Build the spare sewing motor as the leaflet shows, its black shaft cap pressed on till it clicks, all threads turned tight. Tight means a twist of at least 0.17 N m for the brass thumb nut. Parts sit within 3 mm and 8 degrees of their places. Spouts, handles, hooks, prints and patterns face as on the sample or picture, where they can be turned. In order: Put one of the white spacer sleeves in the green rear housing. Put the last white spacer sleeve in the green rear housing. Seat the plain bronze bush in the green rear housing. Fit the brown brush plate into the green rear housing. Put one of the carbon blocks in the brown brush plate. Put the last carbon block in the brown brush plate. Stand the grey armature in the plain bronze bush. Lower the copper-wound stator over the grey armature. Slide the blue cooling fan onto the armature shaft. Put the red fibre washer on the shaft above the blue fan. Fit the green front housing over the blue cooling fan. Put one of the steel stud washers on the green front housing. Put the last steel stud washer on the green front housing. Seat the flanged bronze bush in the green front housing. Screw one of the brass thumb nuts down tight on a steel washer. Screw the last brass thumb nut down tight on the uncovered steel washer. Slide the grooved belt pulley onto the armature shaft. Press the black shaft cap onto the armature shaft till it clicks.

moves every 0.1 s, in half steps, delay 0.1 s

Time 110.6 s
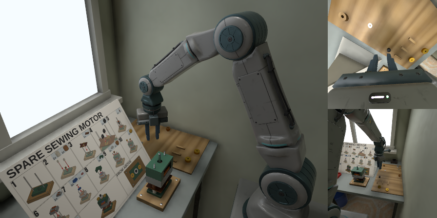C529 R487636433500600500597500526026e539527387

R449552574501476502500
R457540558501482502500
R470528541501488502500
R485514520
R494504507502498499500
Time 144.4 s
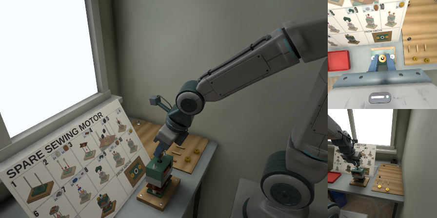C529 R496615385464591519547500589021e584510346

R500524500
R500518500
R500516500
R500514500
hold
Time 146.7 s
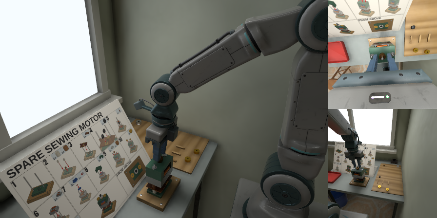C529 R497617384496600502547500589028e568511357

R500500500498500494500
hold
R500500500500500500485
hold
hold
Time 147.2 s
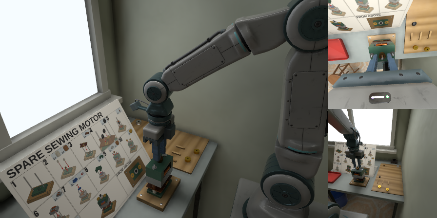C529 R497617384500600500547500588013e567511357

hold
R500504500
R500512500
R500518500
R500520500
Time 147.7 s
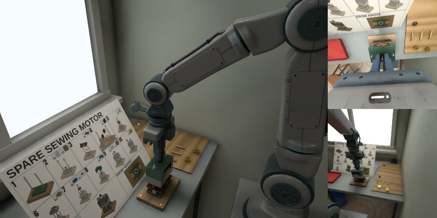C529 R497618384500600500547500589013e566511358

R500524500
R500532500
R500532500
hold
hold
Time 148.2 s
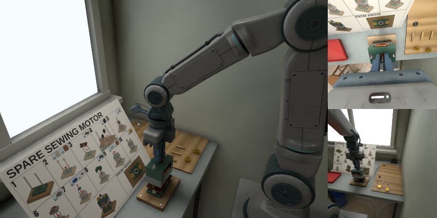C529 R497619384499600500547500589013e566511358

R501504502
R501480502499498498500
R505448507500492500500
R513424514501484502500
R526444530500464500500
R536480548499446498522
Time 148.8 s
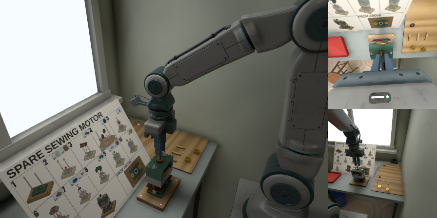C529 R498611385499600500541500591013e571511355

R547522563499430498500
R554550568500420500500
R556570569500418500500
R554578570500418500500
R554580568500418500500
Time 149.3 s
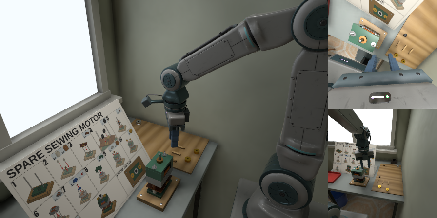C529 R511618402500600500476500597035e570511360

R554582568500420500500
R549582564503426501500
R544578555503434501500e471518565
R531566537502454499500
R516550521500474500500
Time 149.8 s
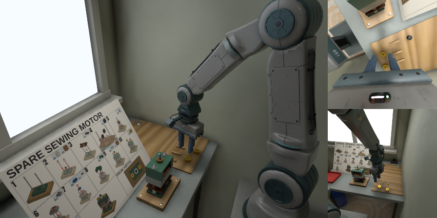C529 R524639418500600500422500563035e562515374

R505528507
hold
hold
hold
R500518500
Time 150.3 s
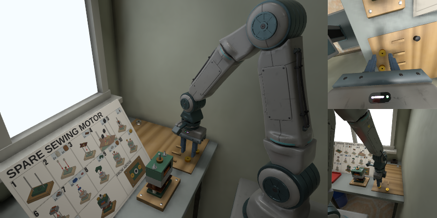C529 R525644419500600500418500557035e560516377

R500536500
R500540500
R500530500
R500516500
hold
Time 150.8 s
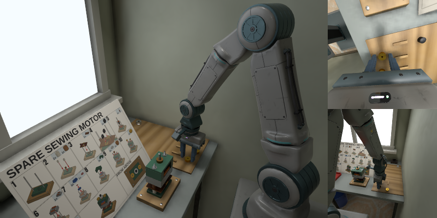C529 R525651419500600500418500558035e556518383

hold
R500500500500500500465
R500500500
hold
hold
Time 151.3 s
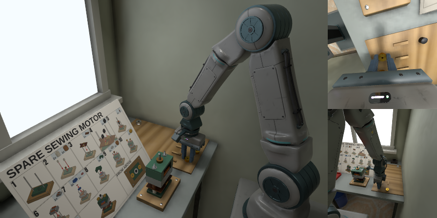C529 R525651419500600500418500558023e556518383

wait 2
R500482500
R499462498500496500500
R492448491500484500500
R482446479500470500500
R470446467500452500500
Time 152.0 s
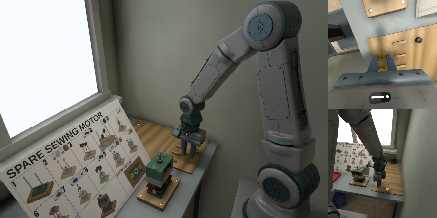C529 R524644418500600500414500551023e561515376

R464446457500438500500
R459438450500430500500
R456426449500428500500
R459416450500428500500
R460414452500430500500
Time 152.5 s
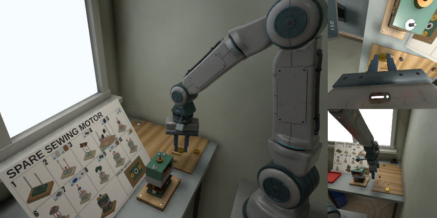C529 R515629408500600500400500503023e566512366

R459422450498428501500
R459432450497428499500
R461454456499434498500
R466472462500444500500
R477488473498460501500
